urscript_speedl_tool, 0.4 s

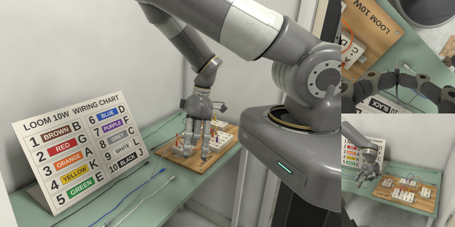R 77 426 766, -16 98 -8, 6 -7 -100, 1, tips 0 -15 159, 30 95 177, 0 10 161, -30 95 176. Base. Camera 562, 0 38 92, 100 -1 0

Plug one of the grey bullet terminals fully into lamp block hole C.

speedl(in_tool([-0.012, -0.105, -0.045, 0.15, -0.57, 0.37]), a=5)
rq_move(255)
set_thumb([0.000, 0.000, 0.000])
set_index([0.000, 0.000, 0.000])
set_middle([0.000, 0.000, 0.000])
set_ring([0.000, 0.000, 0.000])
set_base([0.000, 0.000, 0.000])
